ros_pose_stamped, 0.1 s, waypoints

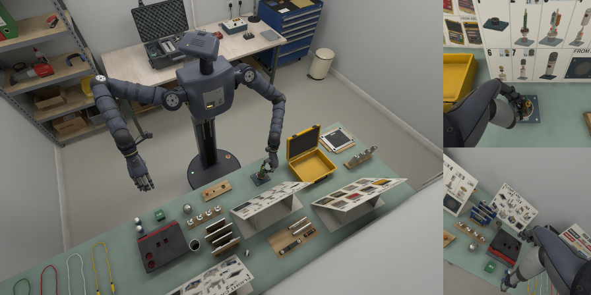R 375 -481 1225, 0 0 -100, 100 0 0, 96, tips 15 -12 123, 21 106 124, 4 106 125, -13 107 122, -28 104 102. L 472 160 904, -14 -55 -82, -89 -30 35, 11, tips 15 -34 124, 24 -60 126, 5 -59 125, -10 -43 56, -22 -41 51. Base. Camera 972 -372 2153, -51 24 -82, 46 89 -3
right_pose: {position: {x: 0.3747, y: -0.4813, z: 1.2252}, orientation: {x: -0.707, y: -0.707, z: 0.000, w: 0.001}}
right_gripper: {position: 0.0960}
right_thumb: {thumb_x: 0.0149, thumb_y: -0.0120, thumb_z: 0.1231}
right_index: {index_x: 0.0211, index_y: 0.1056, index_z: 0.1242}
right_middle: {middle_x: 0.0039, middle_y: 0.1063, middle_z: 0.1253}
right_ring: {ring_x: -0.0126, ring_y: 0.1067, ring_z: 0.1216}
right_little: {little_x: -0.0282, little_y: 0.1044, little_z: 0.1022}
left_pose: {position: {x: 0.4724, y: 0.1603, z: 0.9040}, orientation: {x: 0.799, y: -0.522, z: 0.096, w: 0.283}}
left_gripper: {position: 0.0107}
left_thumb: {thumb_x: 0.0145, thumb_y: -0.0337, thumb_z: 0.1235}
left_index: {index_x: 0.0236, index_y: -0.0597, index_z: 0.1255}
left_middle: {middle_x: 0.0053, middle_y: -0.0590, middle_z: 0.1245}
left_ring: {ring_x: -0.0099, ring_y: -0.0429, ring_z: 0.0559}
left_little: {little_x: -0.0217, little_y: -0.0415, little_z: 0.0509}
base: {forward: 0.0000, left: 0.0000, turn_left: 0.000}

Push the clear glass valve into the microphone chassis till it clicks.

right_pose: {position: {x: 0.3751, y: -0.4821, z: 1.2252}, orientation: {x: -0.707, y: -0.707, z: 0.000, w: 0.001}}
left_pose: {position: {x: 0.4724, y: 0.1585, z: 0.8975}, orientation: {x: 0.799, y: -0.524, z: 0.089, w: 0.281}}
left_gripper: {position: 0.0000}
left_thumb: {thumb_x: 0.0174, thumb_y: -0.0506, thumb_z: 0.1176}
left_index: {index_x: 0.0216, index_y: -0.0481, index_z: 0.1213}
left_middle: {middle_x: 0.0059, middle_y: -0.0497, middle_z: 0.1207}
left_ring: {ring_x: -0.0103, ring_y: -0.0424, ring_z: 0.0559}
left_little: {little_x: -0.0210, little_y: -0.0403, little_z: 0.0520}
